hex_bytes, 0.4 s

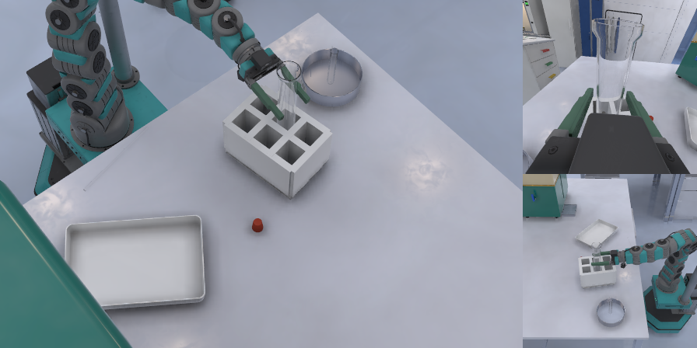R 76 1431 1013, 61 18 -78, -79 0 -62, 62. Camera 2391, 1 86 51, 100 -1 0

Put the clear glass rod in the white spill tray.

7F081E4E97BF7F481246B
